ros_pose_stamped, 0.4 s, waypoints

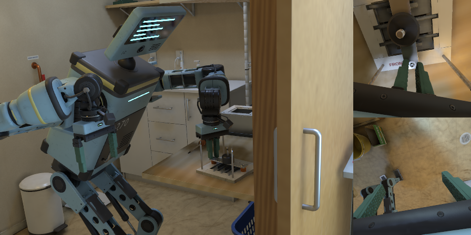R 295 -467 171, 0 0 -100, -19 -98 0, 110. L 488 -48 47, 0 1 -100, -68 -74 0, 14. Base. Camera 913 -1279 542, -40 88 -26, 92 40 -7
right_pose: {position: {x: 0.2946, y: -0.4674, z: 0.1713}, orientation: {x: -0.996, y: 0.094, z: -0.001, w: 0.001}}
right_gripper: {position: 0.1100}
left_pose: {position: {x: 0.4885, y: -0.0476, z: 0.0465}, orientation: {x: -0.932, y: 0.364, z: 0.003, w: 0.003}}
left_gripper: {position: 0.0144}
base: {forward: 0.0000, left: 0.0000, turn_left: 0.000}

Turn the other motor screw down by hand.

right_pose: {position: {x: 0.2948, y: -0.4673, z: 0.1716}, orientation: {x: -0.996, y: 0.094, z: -0.002, w: 0.001}}
left_pose: {position: {x: 0.4885, y: -0.0476, z: 0.0484}, orientation: {x: -0.996, y: -0.090, z: 0.003, w: 0.002}}
